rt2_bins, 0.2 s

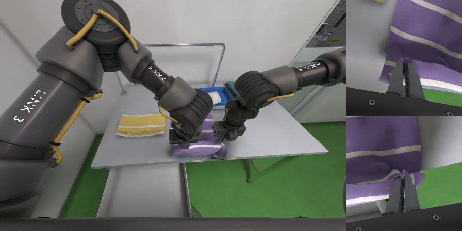R 409 -220 933, 5 0 -100, 6 -100 0, 5. L 396 -38 933, 25 2 -97, 7 -100 0, 7. Base. Head 0 47. Camera 129 0 1402, 68 0 -73, 0 -100 0

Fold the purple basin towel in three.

0 142 128 125 129 118 129 255 142 128 125 128 118 128 238 128 128 128 128 128
